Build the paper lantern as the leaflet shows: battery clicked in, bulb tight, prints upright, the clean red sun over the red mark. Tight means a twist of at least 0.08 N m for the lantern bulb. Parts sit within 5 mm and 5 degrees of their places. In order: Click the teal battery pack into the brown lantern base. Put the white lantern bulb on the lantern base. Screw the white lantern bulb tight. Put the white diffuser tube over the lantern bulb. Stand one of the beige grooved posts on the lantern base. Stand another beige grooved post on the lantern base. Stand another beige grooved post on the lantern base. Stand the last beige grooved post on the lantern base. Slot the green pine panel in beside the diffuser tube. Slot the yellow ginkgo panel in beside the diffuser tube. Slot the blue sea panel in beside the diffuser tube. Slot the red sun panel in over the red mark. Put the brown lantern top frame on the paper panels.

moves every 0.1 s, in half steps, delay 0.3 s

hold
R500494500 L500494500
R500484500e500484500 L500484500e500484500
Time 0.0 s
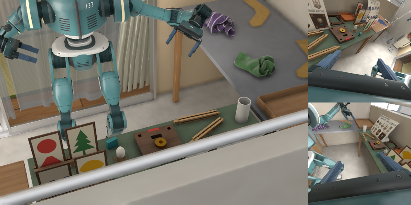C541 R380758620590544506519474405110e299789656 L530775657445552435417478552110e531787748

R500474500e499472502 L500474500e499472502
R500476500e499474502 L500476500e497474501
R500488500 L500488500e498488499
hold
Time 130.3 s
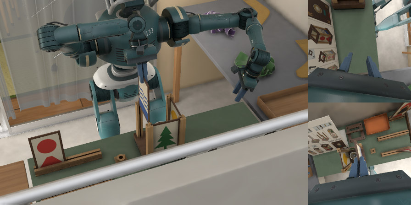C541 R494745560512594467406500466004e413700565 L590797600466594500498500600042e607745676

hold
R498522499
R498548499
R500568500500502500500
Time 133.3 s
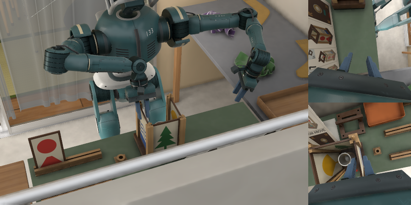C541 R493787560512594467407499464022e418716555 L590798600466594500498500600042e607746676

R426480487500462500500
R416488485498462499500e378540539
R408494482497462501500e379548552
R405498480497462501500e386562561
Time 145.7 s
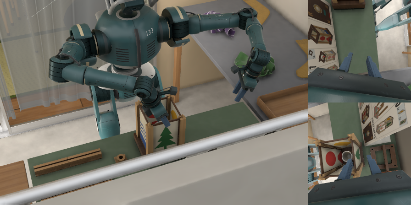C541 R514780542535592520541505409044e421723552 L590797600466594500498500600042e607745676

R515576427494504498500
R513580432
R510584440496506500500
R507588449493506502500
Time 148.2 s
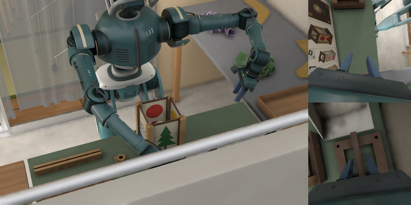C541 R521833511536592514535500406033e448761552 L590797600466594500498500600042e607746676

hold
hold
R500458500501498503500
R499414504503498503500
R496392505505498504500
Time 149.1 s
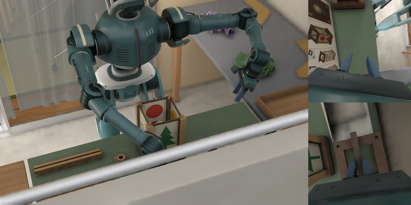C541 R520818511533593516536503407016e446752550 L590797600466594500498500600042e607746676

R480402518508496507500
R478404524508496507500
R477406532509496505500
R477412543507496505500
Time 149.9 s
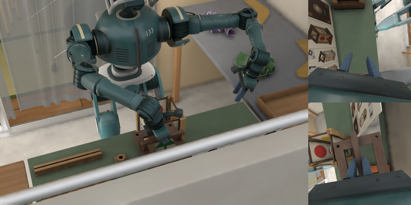C541 R512776520523593528542517411016e441729552 L590798600466594500498500600042e608746676

R502482595499502497500e452472507
R505496598496504494500e451474509
R505506598494506493500
R504518596488508491500
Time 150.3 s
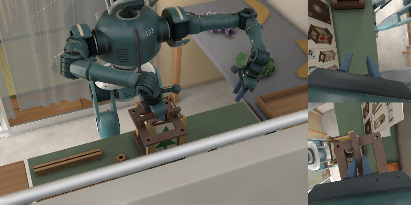C541 R510764537521593530542520411016e430720553 L590797600466594500498500600042e607746676

R504526585485510488500
R503532559485510488500
R500530532487508489500
R501518513492504493500
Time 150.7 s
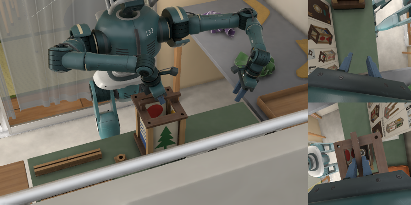C541 R510765559527594523538512408016e420714556 L590798600466594500498500600042e607746676

hold
hold
hold
hold
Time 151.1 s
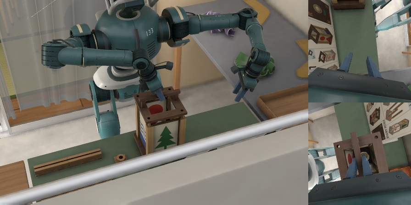C541 R510771568535593513534500406016e416712557 L590797600466594500498500600042e607746676

R500502500
R500506500
R500508500501500498500
R502510501
R502510501
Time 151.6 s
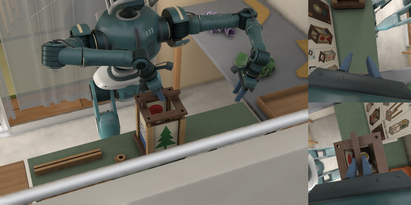C541 R511771568535593513534500406016e416712557 L590797600466594500498500600042e607746676

R500508500
R500508500
R500510500
R500510500
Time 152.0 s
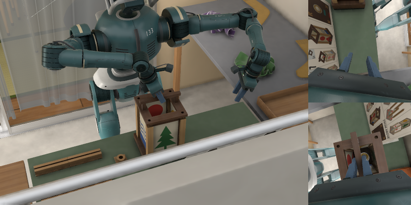C541 R511773568536592513534500406016e416713556 L590797600466594500498500600042e607746676

R501510498
R500510500e502496501
R500510500
R500506500
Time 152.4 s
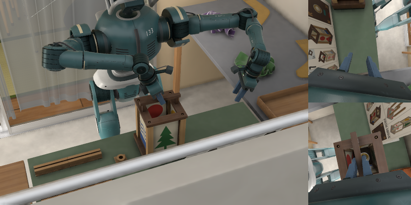C541 R511775568536592513534500406016e416714556 L590797600466594500498500600042e607746676

hold
hold
R500500500
hold
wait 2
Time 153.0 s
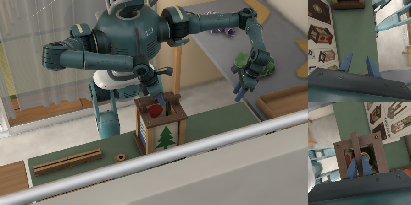C541 R511777568536592513534500406016e417713556 L590798600466594500498500600042e608746676

R500500500500500500528
hold
hold
hold
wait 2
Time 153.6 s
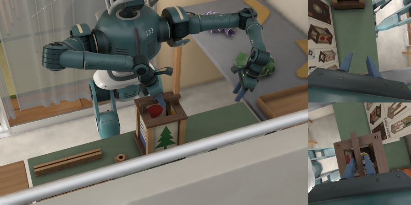C541 R511777568536592513534500406032e416713556 L590797600466594500498500600042e608746676

R497488501
R492456503
R482428508501500498500
R465424519
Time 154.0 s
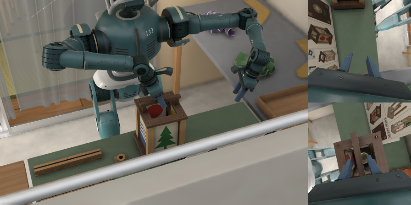C541 R511776568536592513534500406044e416713556 L590797600466594500498500600042e608746676

R451430526
R444432528e446476529
R451444522499500502500
R474470511
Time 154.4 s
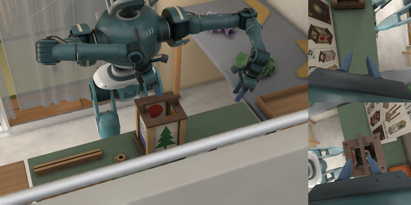C541 R505762571537592513533500406044e411710559 L590798600466594500498500600042e607746676

hold
hold
R500500500
hold
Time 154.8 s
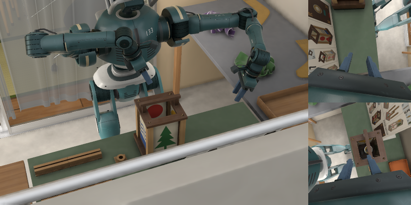C541 R497752574536592512533499406044e402706564 L590797600466594500498500600042e607746676

hold
hold
hold
hold
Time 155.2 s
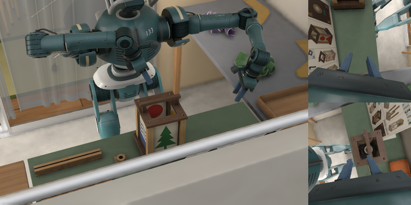C541 R497752574536592512533500406044e402706564 L590797600466594500498500600042e608746676

hold
hold
hold
hold
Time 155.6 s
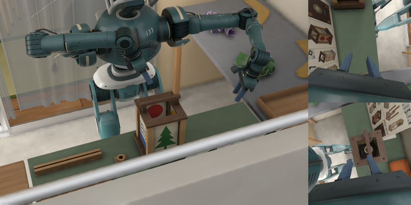C541 R497752574536592512533500406044e402706564 L590797600466594500498500600042e608746676

done
